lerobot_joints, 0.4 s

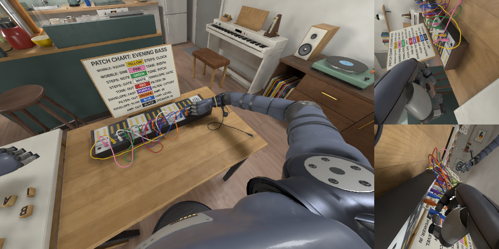R joints 59 57 -82 72 -16 52 -1, 608 -248 92, 78 50 -38, -54 84 0, 0, tips 18 36 106, 19 56 108, 7 45 63, -10 44 56, -22 42 51. L joints 2 102 -27 105 -18 24 42, 507 439 175, 70 12 -71, -18 98 -1, 11, tips 17 -28 106, 17 -65 108, 6 -44 74, -10 -40 66, -22 -40 60. Torso joints 659. Base. Camera 121 -28 605, 58 -24 -78, -38 -93 0
{"right_j1.pos": 58.6, "right_j2.pos": 57.2, "right_j3.pos": -81.5, "right_j4.pos": 72.5, "right_j5.pos": -16.4, "right_j6.pos": 52.5, "right_j7.pos": -1.2, "right_grip.pos": 0, "right_thumb_x.pos": 18.5, "right_thumb_y.pos": 35.8, "right_thumb_z.pos": 105.7, "right_index_x.pos": 18.6, "right_index_y.pos": 55.6, "right_index_z.pos": 107.7, "right_middle_x.pos": 6.9, "right_middle_y.pos": 45.3, "right_middle_z.pos": 62.9, "right_ring_x.pos": -10.1, "right_ring_y.pos": 43.5, "right_ring_z.pos": 55.9, "right_little_x.pos": -21.6, "right_little_y.pos": 41.9, "right_little_z.pos": 50.9, "left_j1.pos": 2.2, "left_j2.pos": 102.1, "left_j3.pos": -27.0, "left_j4.pos": 104.9, "left_j5.pos": -18.1, "left_j6.pos": 23.8, "left_j7.pos": 42.1, "left_grip.pos": 12, "left_thumb_x.pos": 17.2, "left_thumb_y.pos": -28.5, "left_thumb_z.pos": 106.1, "left_index_x.pos": 17.4, "left_index_y.pos": -65.4, "left_index_z.pos": 107.6, "left_middle_x.pos": 6.4, "left_middle_y.pos": -43.6, "left_middle_z.pos": 74.3, "left_ring_x.pos": -9.6, "left_ring_y.pos": -40.3, "left_ring_z.pos": 66.2, "left_little_x.pos": -21.7, "left_little_y.pos": -39.5, "left_little_z.pos": 59.6, "t1.pos": 659.2, "forward.pos": 0.0, "left.pos": 0.0, "turn_left.pos": 0.0}

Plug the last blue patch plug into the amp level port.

{"right_j1.pos": 59.0, "right_j2.pos": 57.0, "right_j3.pos": -82.5, "right_j4.pos": 72.2, "right_j5.pos": -15.4, "right_j6.pos": 52.2, "right_j7.pos": -1.9, "right_grip.pos": 0, "right_thumb_x.pos": 19.5, "right_thumb_y.pos": 41.8, "right_thumb_z.pos": 102.7, "right_index_x.pos": 19.6, "right_index_y.pos": 48.6, "right_index_z.pos": 103.8, "right_middle_x.pos": 6.9, "right_middle_y.pos": 45.3, "right_middle_z.pos": 61.9, "right_ring_x.pos": -10.1, "right_ring_y.pos": 43.5, "right_ring_z.pos": 54.9, "right_little_x.pos": -21.6, "right_little_y.pos": 41.9, "right_little_z.pos": 49.9, "left_j1.pos": 2.1, "left_j2.pos": 102.0, "left_j3.pos": -27.0, "left_j4.pos": 104.9, "left_j5.pos": -18.2, "left_j6.pos": 23.8, "left_j7.pos": 42.0, "left_grip.pos": 12, "left_thumb_x.pos": 17.7, "left_thumb_y.pos": -27.7, "left_thumb_z.pos": 106.5, "left_index_x.pos": 16.8, "left_index_y.pos": -65.5, "left_index_z.pos": 107.6, "left_middle_x.pos": 6.4, "left_middle_y.pos": -43.7, "left_middle_z.pos": 73.7, "left_ring_x.pos": -9.6, "left_ring_y.pos": -40.3, "left_ring_z.pos": 66.2, "left_little_x.pos": -21.6, "left_little_y.pos": -39.5, "left_little_z.pos": 59.7, "t1.pos": 660.0, "forward.pos": 0.0, "left.pos": 0.0, "turn_left.pos": 0.0}
